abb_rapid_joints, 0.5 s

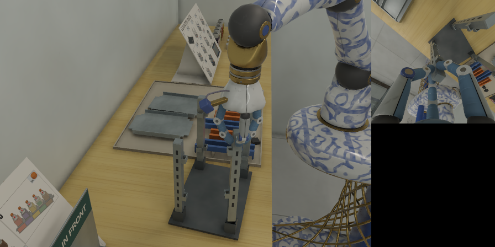R joints -52 32 2 66 -1 82 131, 379 429 302, 0 0 -100, 23 -97 0, 8, tips 0 -4 144, 15 7 145, -14 6 145. Torso joints 589. Base. Camera 367 1050 749, 17 -82 -55, -98 -20 0
MoveAbsJ [-51.9,32.2,2.4,66.0,-1.2,82.0,130.7], vmax, fine, tool0;
g_MoveTo 8.2;
Set_thumb [0.0,-4.2,143.8];
Set_index [15.3,7.1,144.9];
Set_middle [-14.0,6.0,145.1];
Set_torso [588.6];
Set_base [0.0,0.0,0.0];

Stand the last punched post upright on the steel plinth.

MoveAbsJ [-53.9,32.4,-1.2,65.6,0.8,82.2,147.8], vmax, fine, tool0;
g_MoveTo 14.6;
Set_thumb [0.0,8.8,135.7];
Set_index [-17.7,-3.9,121.9];
Set_middle [19.0,-5.0,122.1];
